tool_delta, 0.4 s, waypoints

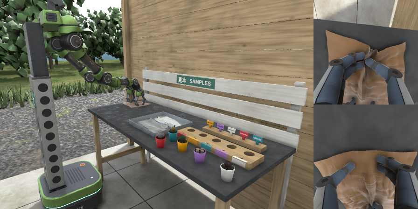R -170 503 1963, 0 100 -1, -80 0 -59, 51, tips 0 -35 145, 12 32 146, -12 33 146. L -278 506 2096, -3 100 -1, 80 3 60, 0, tips 0 7 141, 12 -10 144, -12 -8 144. Base. Camera 1320, 0 25 97, 100 1 0

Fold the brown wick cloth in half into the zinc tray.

R500501503500500500481t500511498i500492499m500490500 L500501504500500500501t500480489i500519492m500516493 B500500500
